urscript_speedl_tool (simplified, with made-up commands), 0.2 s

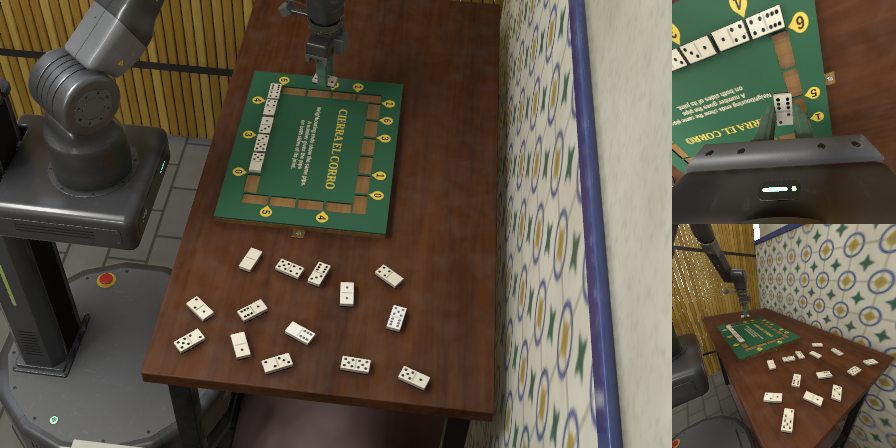R -5 1288 1553, 0 100 0, 33 0 94, 23. Base. Camera 1373, 1 75 66, 100 -1 0

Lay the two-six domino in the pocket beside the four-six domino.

speedl(in_tool([0.176, 0.017, 0.025, 0.00, 0.02, -0.57]), a=5)
rq_move(220)
set_base([0.000, 0.000, 0.00])
